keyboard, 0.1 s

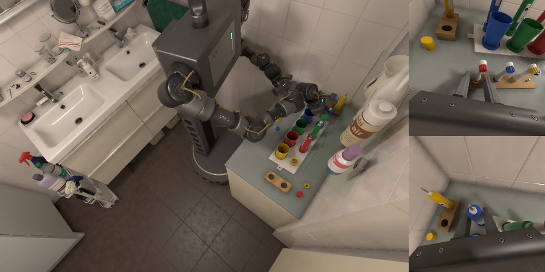R 479 953 583, 65 74 -16, -24 0 -97, 27. L 355 1067 762, 50 61 -61, -78 0 -63, 29. Base. Camera 1093, -14 88 46, 99 16 0

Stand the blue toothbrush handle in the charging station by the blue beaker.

R> f2 s1 x6
